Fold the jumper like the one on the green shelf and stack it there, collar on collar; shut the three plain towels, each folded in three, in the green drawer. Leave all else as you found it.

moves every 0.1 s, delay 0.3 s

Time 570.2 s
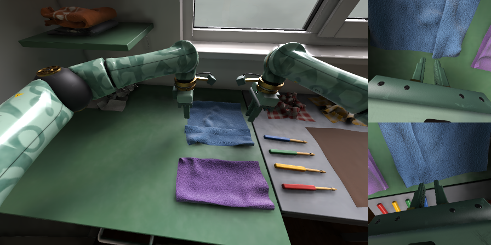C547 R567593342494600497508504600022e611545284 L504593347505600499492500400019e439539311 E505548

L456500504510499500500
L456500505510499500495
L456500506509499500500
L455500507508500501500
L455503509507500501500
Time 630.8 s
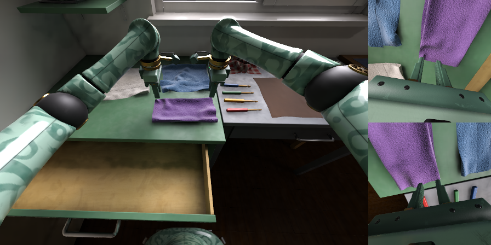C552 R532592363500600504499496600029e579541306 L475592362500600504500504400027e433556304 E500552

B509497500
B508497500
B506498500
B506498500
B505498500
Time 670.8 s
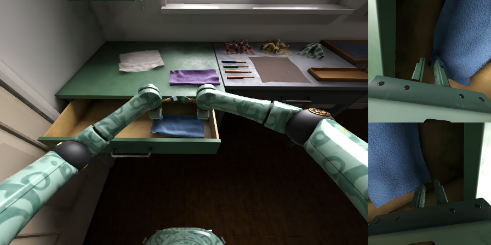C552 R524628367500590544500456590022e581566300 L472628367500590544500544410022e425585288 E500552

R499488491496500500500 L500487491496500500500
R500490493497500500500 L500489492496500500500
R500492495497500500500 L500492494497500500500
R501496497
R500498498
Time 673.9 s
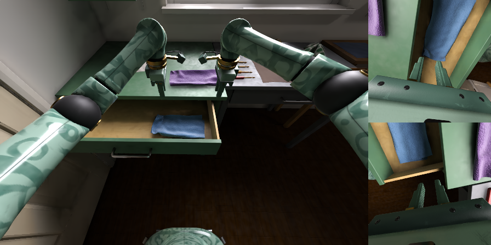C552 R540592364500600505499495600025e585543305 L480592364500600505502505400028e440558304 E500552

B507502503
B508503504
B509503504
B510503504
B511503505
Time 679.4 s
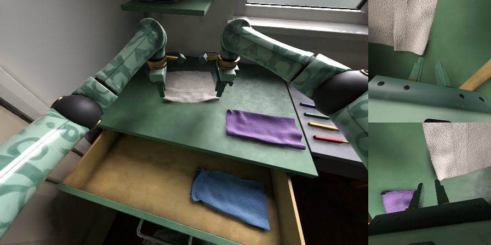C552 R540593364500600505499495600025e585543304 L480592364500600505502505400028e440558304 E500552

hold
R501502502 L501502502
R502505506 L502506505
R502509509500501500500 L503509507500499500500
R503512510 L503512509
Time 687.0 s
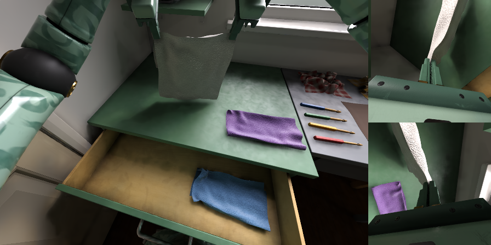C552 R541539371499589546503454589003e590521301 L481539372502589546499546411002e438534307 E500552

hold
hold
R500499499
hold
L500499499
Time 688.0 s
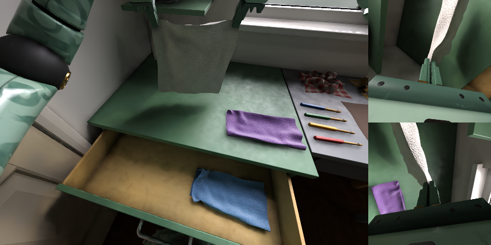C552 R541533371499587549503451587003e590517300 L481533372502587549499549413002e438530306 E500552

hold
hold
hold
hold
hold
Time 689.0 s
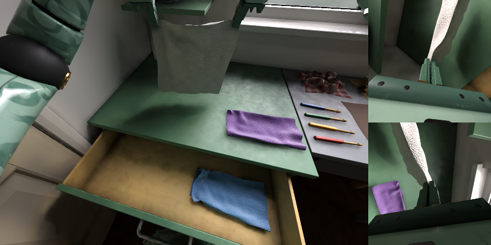C552 R541533371499587549503451587003e590517300 L481533372502587549499549413002e438530307 E500552

hold
hold
hold
hold
hold
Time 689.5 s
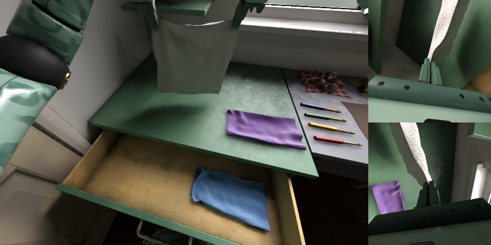C552 R541533371499587549503451587003e590517300 L481533372502587549499549413002e438530307 E500552

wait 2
B494500501
B483500502
B470501504
B459501506
L499498497501500499500 B450501507
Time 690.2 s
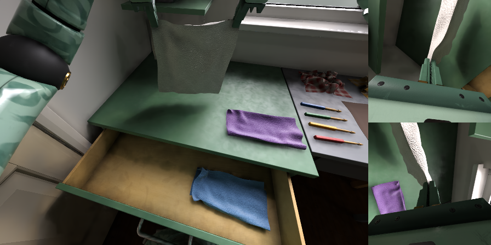C552 R541533371499587549503451587003e590516300 L481533372502587549499549413002e438529307 E500552

B443502508
B438502508
B436501508
B436501509
B439501508
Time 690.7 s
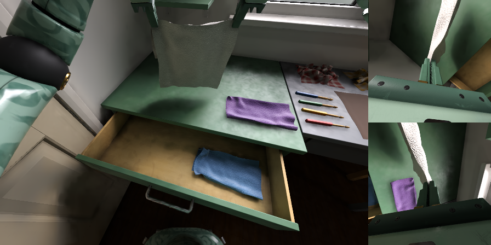C552 R541533371499587549503451587003e590517303 L481533372503587549500549413002e438530310 E500552

B445501507
B452501507
B461501505
B474501503
B486501502
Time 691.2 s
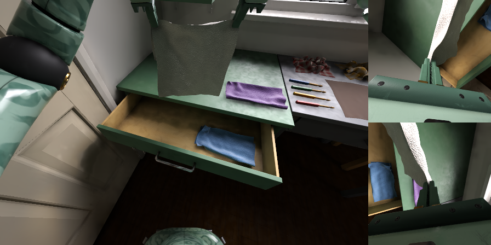C552 R541532371499587550503450587003e590517303 L481532372503587550500550413002e438530310 E500552

hold
L500500501
hold
hold
hold
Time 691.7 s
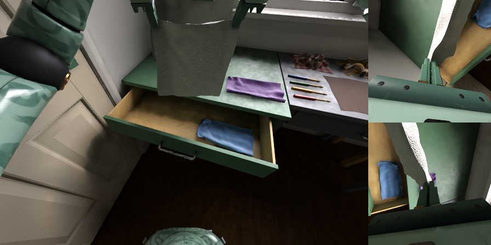C552 R541533371499587549503451587003e590517300 L480533372503587549500549413002e438530306 E500552

hold
hold
hold
hold
hold
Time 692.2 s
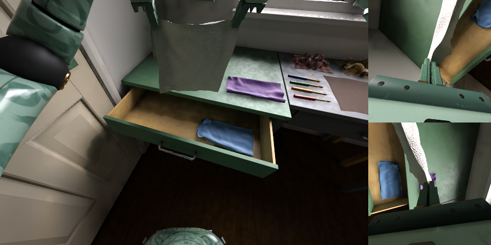C552 R541533371499587549503451587003e590517300 L481532372503587549500549413002e438530306 E500552

hold
hold
hold
hold
hold
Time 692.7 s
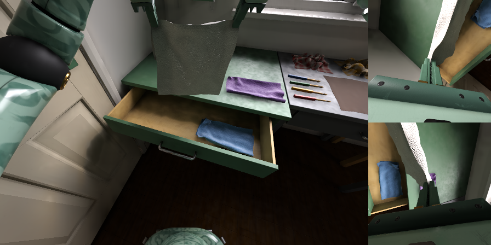C552 R541533371499587549503451587003e590517300 L481532372503587549500549413002e438530307 E500552

hold
hold
hold
hold
hold
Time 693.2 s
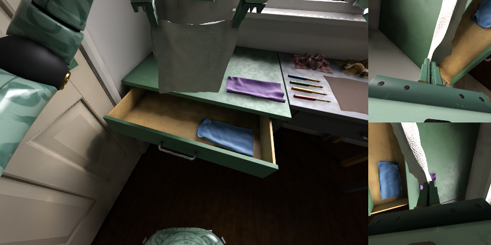C552 R541533371499587549503451587003e590517300 L481532372503587549500549413002e438530307 E500552

hold
hold
hold
hold
hold
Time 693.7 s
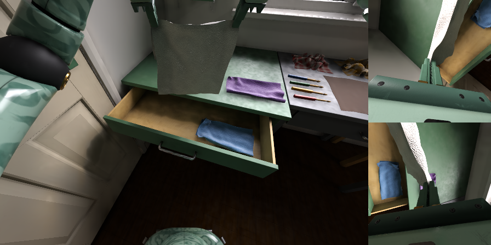C552 R541533371499587549503451587003e590517300 L481532372503587549500549413002e438530307 E500552

hold
hold
hold
hold
R494501497500502500500 L494501502500502500500
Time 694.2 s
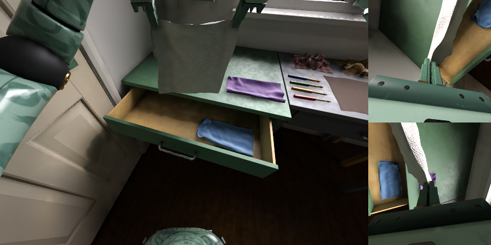C552 R541533371499587549503451587003e590517300 L481532372503587549500549413002e438530307 E500552

R487503495499504500500 L488503505499504500500
R479506493498507500500 L481507509498507500500
R475509491498509500500 L478509511498509500500
R476512492497509500500 L478512511498509501500
R479513493497508500500 L481514510498508501500
R482515495497506500500 L484515509498506501500
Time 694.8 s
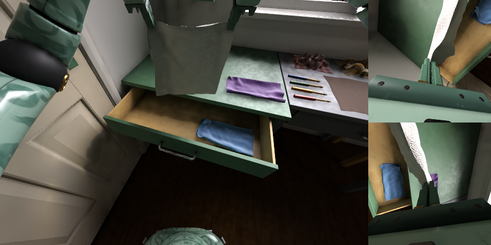C552 R536534369502588548508452587003e587515301 L476534374506588547494548412002e436532307 E500552

R483517496497505501500 L486518507498505501500
R485520497497504501500 L487520507498504501500
R486523498498503501500 L488523507498504501500
R488526498498503501500 L489525506498503501500
R489528498497503501500 L491527505497503500500
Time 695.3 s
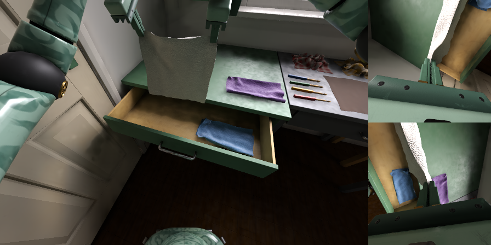C552 R525542366508590543520457588003e577515303 L466543380511590542481543412002e432536306 E500552

R491529498497504501500 L493529504497504500500
R493530499497504501500 L494530503497504501500
R495526499498503501500 L496526502498503501500
R497519499498502501500 L499519501499502501500
R499510498 L500509500
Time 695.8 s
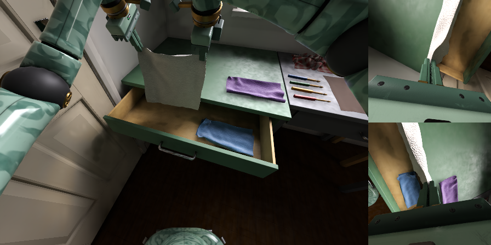C552 R519557365509592537526461588003e573521305 L461557383513592536475538411002e430543306 E500552

hold
L500499499
hold
hold
hold
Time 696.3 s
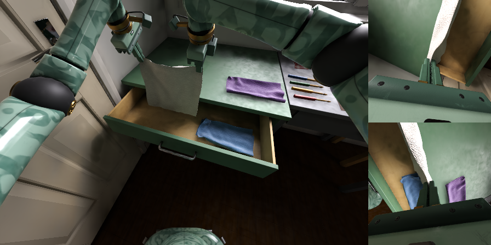C552 R517566365509593534530464589003e572526306 L460566384513593534472536411002e430547305 E500552

hold
hold
R499505498 L500505498499500500500
R499512497499500500500 L499512496498500500500
R498518494498500501500 L498518493498500501500
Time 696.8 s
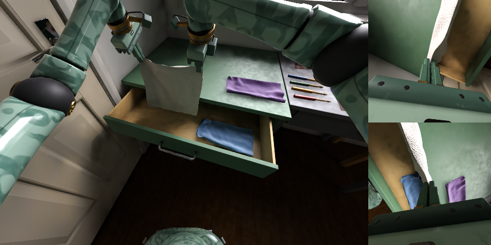C552 R517566365509593534530464589003e572526306 L460566384513593534472536411002e430547305 E500552

R497521489498500501500 L496521489497500501500
R496521484498500501500 L494521485497501501500
R494519481497500501500 L494520481497501501500
R493517479497500501500 L493517479497500501500
R492515477497500501500 L493515477
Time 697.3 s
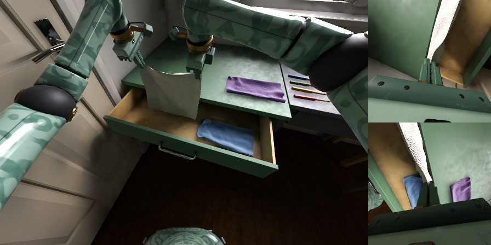C552 R516573362509594532530466589003e573529306 L459573381512594531472533410002e427552304 E500552

R492513476 L492513476497500501500
R493513476498500500500 L492513476
R493514477497500501500 L492514477497500501500
R493516478496500501500 L493516478496500501500
R493517479496500501500 L493517479495500501500e489512489
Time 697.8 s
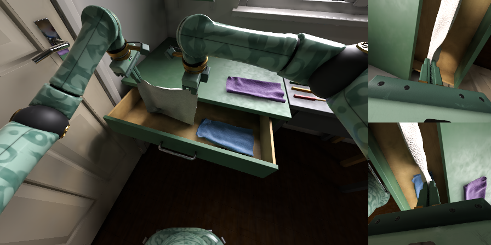C552 R513582351507596529530470591003e575533307 L455582370510596527471529409002e418562299 E500552

R493518479496500501500 L493518479495501501500
R493519479496500502500 L493519480496501501500
R493519480496500502500 L494520480496500501500
R494519481496500501500 L494520481496500501500
R494520481496500501500 L494519481496500502500
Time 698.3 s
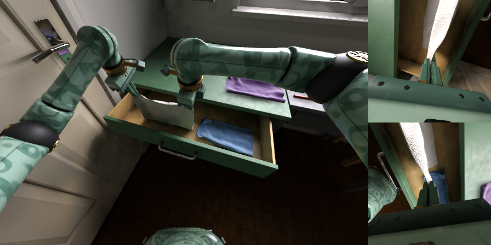C552 R509592340506597523531476592003e575537307 L451592358509597521470523407002e411569293 E500552

R494520482496500501500 L494520482496500502500
R495520483496500502500 L494520483496500501500
R495517486496499502500 L495517486496500501500
R497512490 L497511490
R499506494499500500500 L499506495
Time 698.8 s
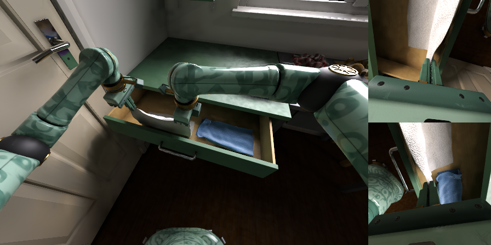C552 R506602330504599516531484594003e575543307 L448603348506599515470516406002e405574286 E500552

hold
L500499499
R500499500
hold
hold
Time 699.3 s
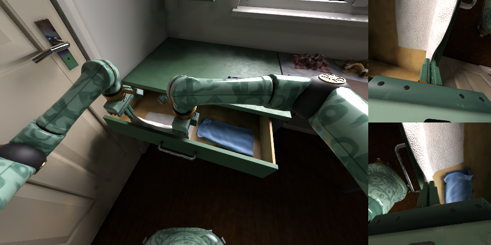C552 R504608325502599512531488594003e574547306 L447608344505599511470512406002e403577283 E500552

R501501503 L502501504499500500500
R503504508499500500500 L503504508
R505508513498500501500 L505508512499500501500
R505510516 L505510515499500501500e519506508
R505512517499500501500 L505511517499500500500
R505512517 L505512517499500500500
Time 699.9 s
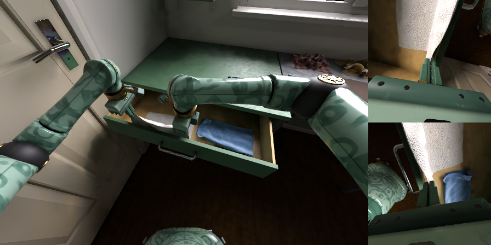C552 R505610328502599511531489594003e574548306 L447610346505599510470511405002e406577285 E500552

R505513517 L504512517
R505513517500500500500 L505513517500500501500
R505513516 L505513517
R505513516 L505513517501500500500
R505514517501500500500 L505513516
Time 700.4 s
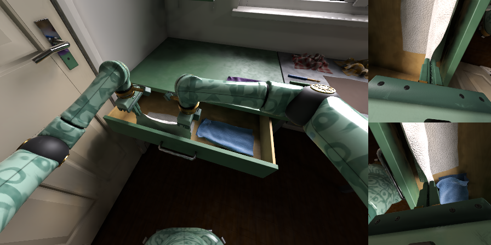C552 R507616336501600509531491595003e574553305 L450616355505600507469508405002e414578289 E500552

R504514516 L505514516502500500500
R505514516502500500500 L505514516
R505514515 L505514516502500500500
R505514516502500500500 L505514516
R504515516 L505515516502500499500
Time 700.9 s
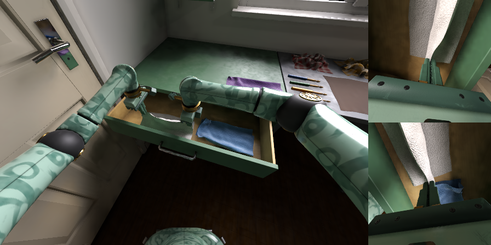C552 R510624345501600509531491595003e571558304 L452623364505600508469509405002e423578293 E500552

R504515515502500499500 L505516515503500499500
R504515514 L504515515
R504512511502501499500 L503512512502500500500
R503508508 L503508509502500500500
R501504504501500500500 L501504505
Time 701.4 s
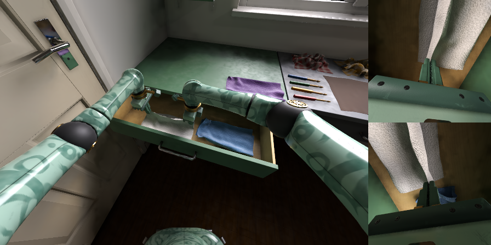C552 R512632354502599512531488595003e567562303 L455632372506599510469511406002e432574297 E500552

hold
L500499500
hold
R500500499500500500520 L500499499500500500520
R500499500 L500499500
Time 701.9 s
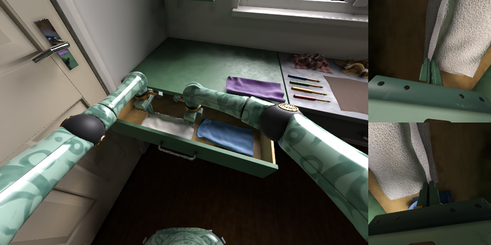C552 R513636358503599513531486594003e563564303 L456636376506599512469513406002e438570300 E500552

R500499501 L501499501
R501499502 L501499502
R501500502 L500499502
L501499501
hold
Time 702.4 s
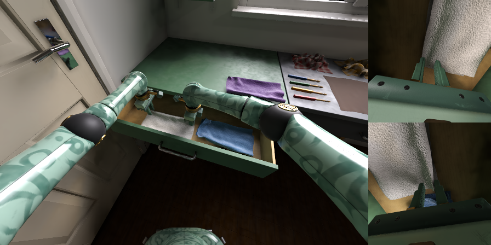C552 R513636358503599513531486594023e563564303 L456636377506599512469513406022e439570300 E500552

hold
hold
R501499501502500500500 L500500501502500499500
R502500503504500499500 L501500504504499499500
R502500505506500498500 L502500506506499498500
R502499506507500498500 L502499507507500497500
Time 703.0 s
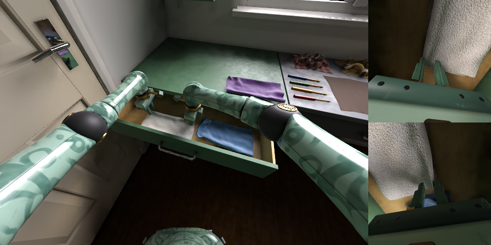C552 R513636359503599513531487594023e563564303 L456636377506599512469513406022e440568301 E500552

R502497506507500498500 L501498506507500498500
R502494505506500498500 L502494505506500498500
R502488503504500499500 L501488503
R501482501 L500482501502500499500
R500480500 L500480500501500500500
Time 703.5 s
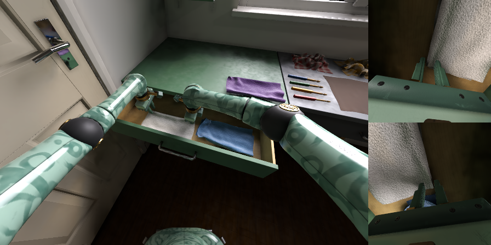C552 R514636362505597523530476592023e564564303 L457636380509597522470524408022e436573298 E500552

R499482499499500500500 L499482499499500501500
R500483498498500500500 L500482499498500501500
R500483497498500500500 L500483497498500500500
R499482497498500501500 L499483496498500500500
R498482496498500501500 L499483496498500501500
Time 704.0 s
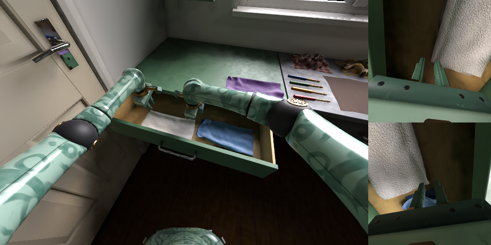C552 R515628363506596526530473591023e567561304 L457628381510596525471527408022e433573298 E500552

R499483495498500501500 L499483495498500501500
R498484494498500500500 L498483495498500501500
R498487495498500500500 L498487495498500501500
R499490496 L499490496
R500495498 L499495497499500500500
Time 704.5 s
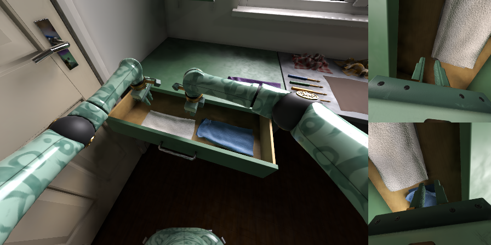C552 R514619361505597523530477592023e569556305 L457619380509597522470523407022e431571299 E500552

L500498499
hold
hold
R502490499498499501500 L501490497499499500500
R504480499497497501503 L502480495497497501503
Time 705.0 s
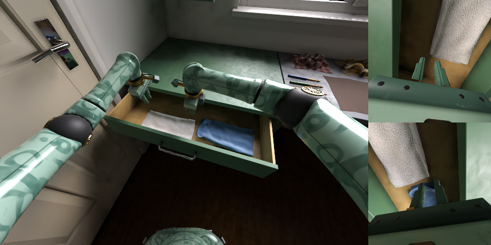C552 R514615359505598521531478593023e570554305 L456615378508598520470521407022e430570299 E500552

R508471500495495502500 L505470491495496502500
R512468500493493502500 L509466487494494502500
R516469502493491501500 L512469484493491502500
R520473502493489500500 L515473481493489502500
R525476502493488500500 L520476477492488502500
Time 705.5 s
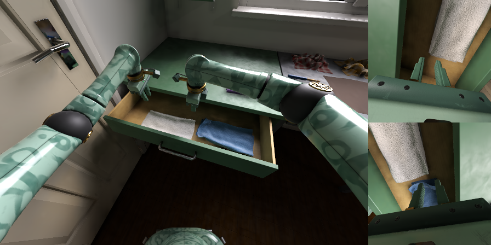C552 R516608359502599517527483595026e572550306 L457608376506599516474517405025e431567300 E500552

R528479502493487500500 L524479475492488502500e502487504
R525486502494489500500 L522485477494489501500e497485505
R519492501496492499500 L516491481495492501500e495486504
R510496500498496499500 L509496489497496500500e497491502
R504498500 L503499495498498500500
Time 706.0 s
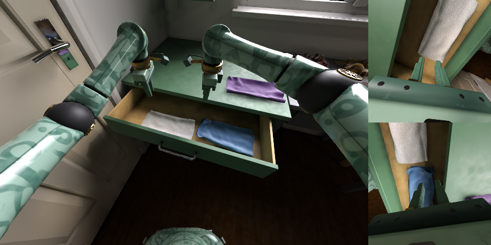C552 R527594361499600504507496600026e577543306 L467594366501600505492505400025e434561303 E500552

hold
L500500499
hold
hold
B501499499
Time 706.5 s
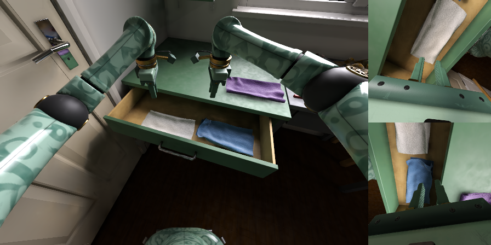C552 R533592362500600500499500600026e579542306 L471592361500600500501500400025e432557304 E500552

B503498498
B504497497
B505497496
B506496495
B507495494
B508495493
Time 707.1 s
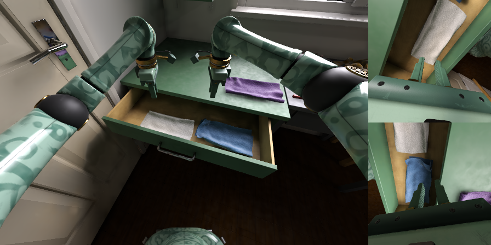C552 R533592361500600500499500600026e579542306 L471592361500600500501500400025e433557304 E500552

B510494492
B511494492
B511493491
B512492490
B513492490
